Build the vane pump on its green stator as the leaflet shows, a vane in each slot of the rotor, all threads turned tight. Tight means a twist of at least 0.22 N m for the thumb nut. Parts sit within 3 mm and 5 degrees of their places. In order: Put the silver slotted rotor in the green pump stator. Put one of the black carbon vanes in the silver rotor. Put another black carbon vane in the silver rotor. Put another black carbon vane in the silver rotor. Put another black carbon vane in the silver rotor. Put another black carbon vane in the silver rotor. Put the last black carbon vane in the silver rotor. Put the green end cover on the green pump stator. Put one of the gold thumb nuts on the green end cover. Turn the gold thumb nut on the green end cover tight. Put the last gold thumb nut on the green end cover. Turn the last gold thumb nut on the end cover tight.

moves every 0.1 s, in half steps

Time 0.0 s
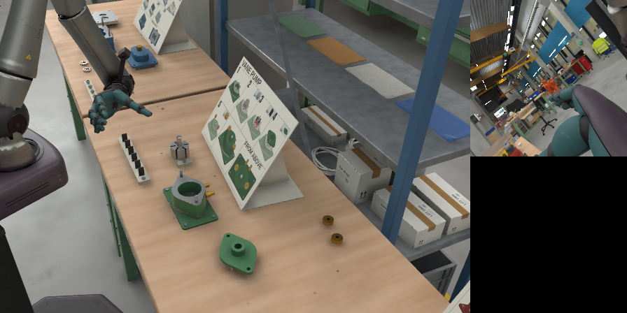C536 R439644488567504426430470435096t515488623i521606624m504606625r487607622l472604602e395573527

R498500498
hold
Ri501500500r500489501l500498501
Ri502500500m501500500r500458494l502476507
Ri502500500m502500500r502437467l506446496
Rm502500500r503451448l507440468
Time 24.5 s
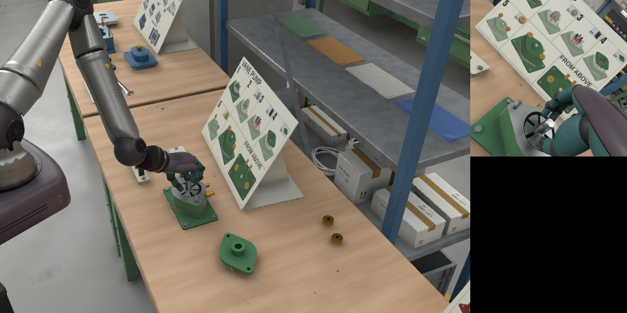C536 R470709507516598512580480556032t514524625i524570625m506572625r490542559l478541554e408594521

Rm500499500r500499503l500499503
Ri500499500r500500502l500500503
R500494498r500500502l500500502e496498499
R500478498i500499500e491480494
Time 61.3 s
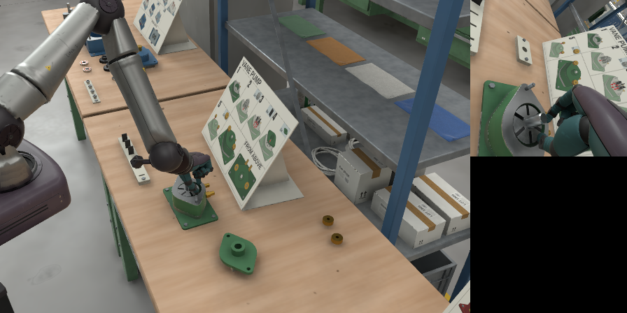C536 R476711507524597507518489598011t515527624i515562625m506544572r490540565l478540558e428592512

R481446515500494498500t500500501m500500502l500499501
R462448534500488498500t500505500
R437464558501482496500t500506499
R419482577501476496500
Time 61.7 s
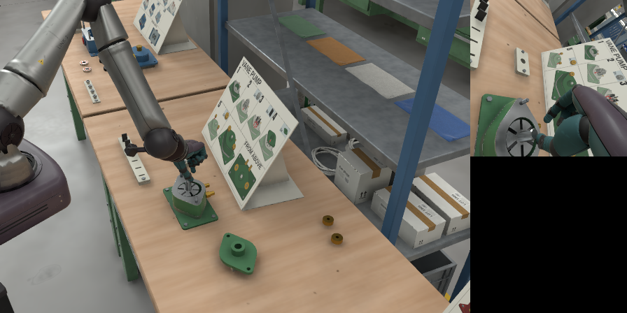C536 R472703512525597508513488599010t513528625i516562625m506543574r490540566l478539559e420584512

R405496591501472494500t502504500e417482522
R401504592499470494500e414492526
R398510594499470494500e415498524
R400514594499470494500e419502520
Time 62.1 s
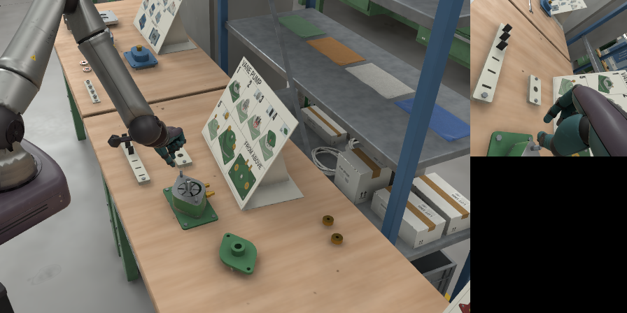C536 R456703527526596512496489599006t515532625i516562625m506543574r490540566l478539559e406582516

R400518594501470494500e424506519
R401522592501470494500e428510518
R401524592501470494500e430514516
R401524592501472494500e433516513
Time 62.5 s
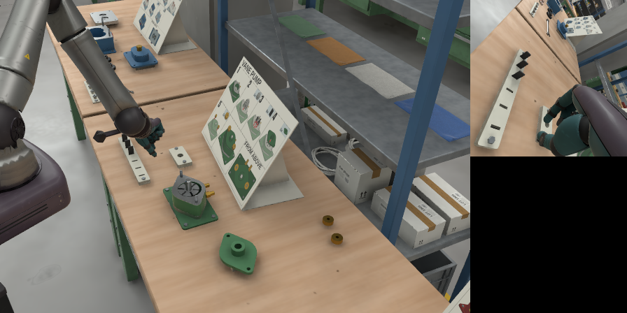C536 R440706544527595516479489597006t515532625i516562625m506543574r490540566l478539559e394583519

R401524590501472496500e435516511
R406524587501472496500e437520511
R420528575501476496500e451526512
R439534558501480496500e465532514
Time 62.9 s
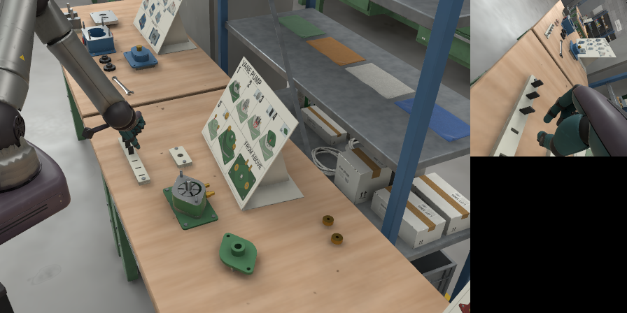C536 R425711559527594521464490593006t515532625i516562625m506543574r490540566l478539559e384586521

R462542534
R481544515
R493534503
hold
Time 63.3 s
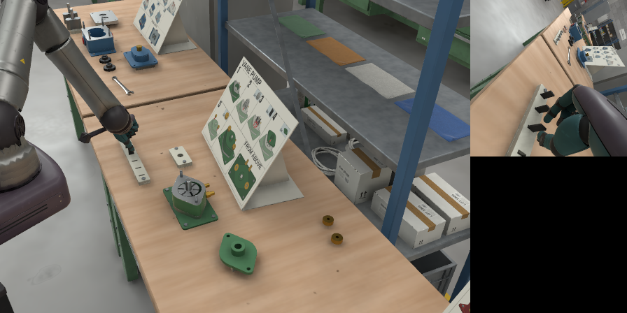C536 R420718564527594522459491591006t515532625i516562625m506543574r490540566l478539559e382592523

hold
hold
hold
Rt500505500i500495500
hold
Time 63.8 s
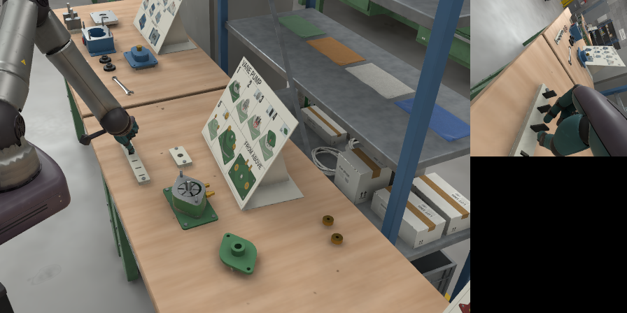C536 R420719564526594522459490591004t515533625i516561626m506543574r490540566l478539559e382593524

Rt500505500i500495500
Rt500505500i501495500
Rt500505500i501495500
Rt500505500i501494500
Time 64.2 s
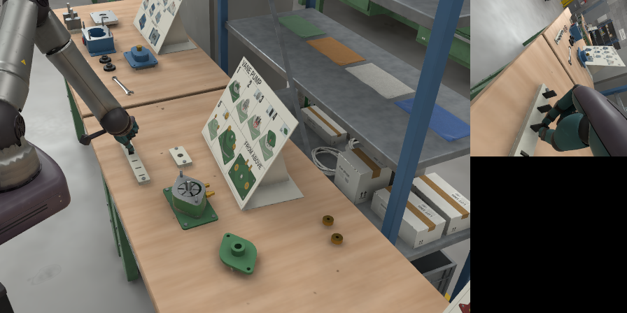C536 R420719564526594522459490591000t515539625i516555626m506544574r490540566l478539559e382593524

R500492498t500504498i500496498m500500499
R500482498i501495498m500500497r500501498l501501498
R501468496t501505498i501497498r500500497
R503454494t501506498i500499499m500500497r500500497l501500497
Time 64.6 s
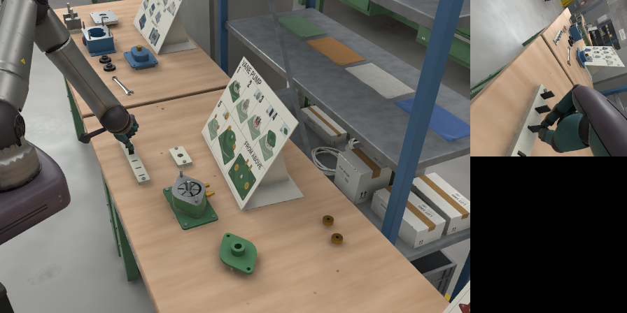C536 R420716564526594522459490591000t515537625i517552626m506544572r490540564l479540558e382591523

R514448480500504500500i500500499m500500497r500500497l500500498
R534450457500512500500
R554454432500518500500e517462483
R572458413500524500500e525468484
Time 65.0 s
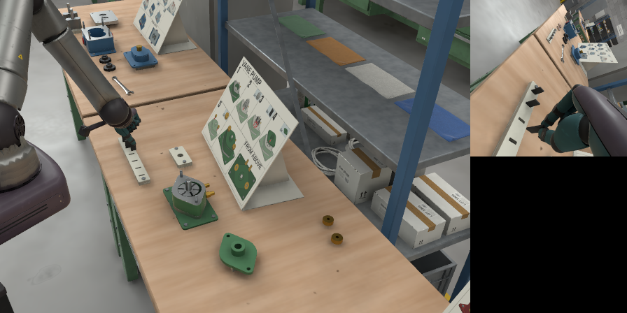C536 R423709560527594521462490592000t515537625i517552626m506544569r490540561l479540556e383584519

R578460404500526500500e531474485
R583462399500528500500
R583462399500528500500
R583462399500528500500
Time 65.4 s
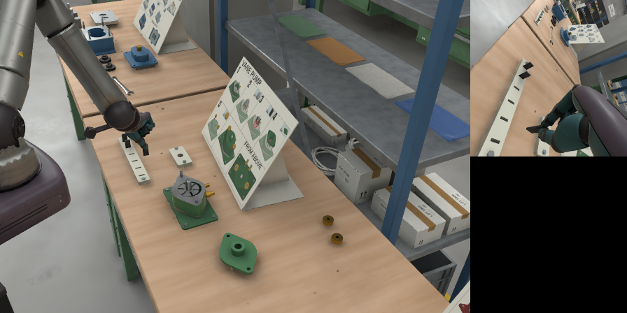C536 R437702542530594516478490597000t515537625i517552626m506544569r490540561l479540556e390579517

R583464397500528500500
R583468397500528500500e554484483
R583474395500528500500e557494486
R583480395500528500500e563502489
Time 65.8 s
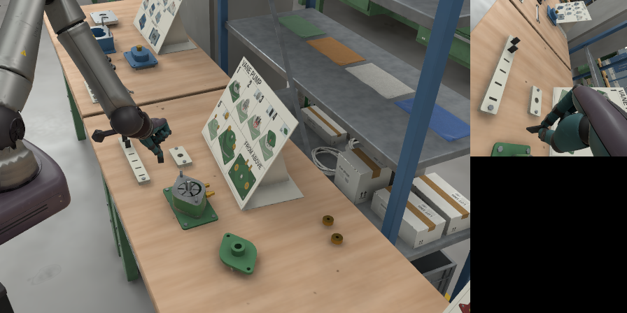C536 R451697525533594512494490599000t515537625i517552626m506544569r490540561l479540556e399576513

R580492400500526500500
R575506410500524500500
R557522429500518500500
R534538457500512500500
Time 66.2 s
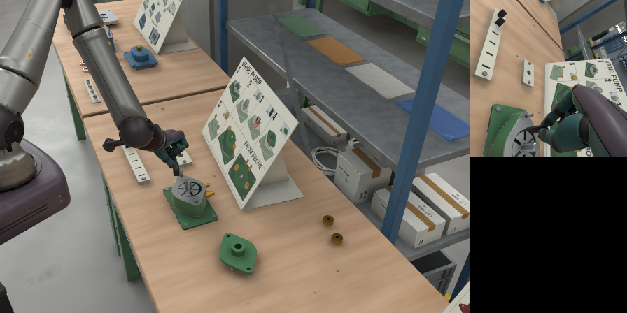C536 R463697510534594507507490599000t515537625i517552626m506544569r490540561l479540556e411579512

R514538480
R503526492t502507498i500500499m500500499r500501499l500500499
hold
hold
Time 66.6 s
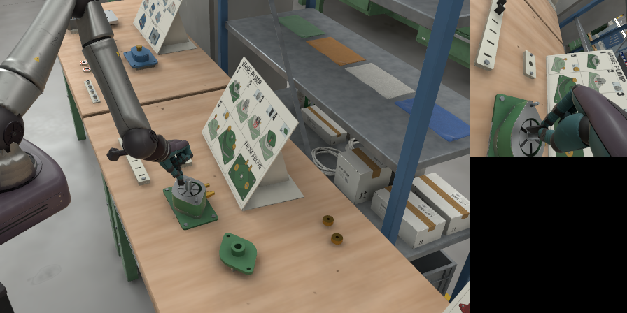C536 R465702508534594506510490599000t515537625i517552626m506544568r490541561l478540555e415584514

hold
R500506500500504500500
R502512502498508502500
R502516502498508502500
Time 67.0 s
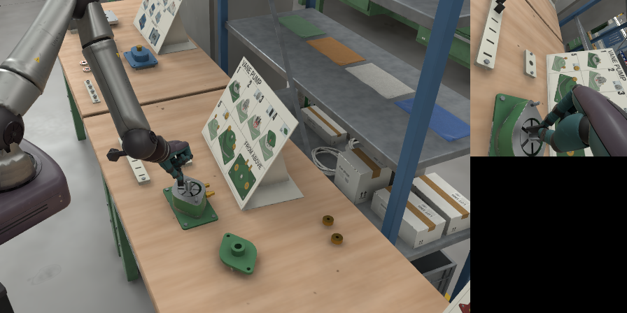C536 R465703508534594505512490599000t515537625i517552626m506544568r490541560l478540555e415584514

R502516500500506502500
R502516498500504500500
R500516498
R500518498
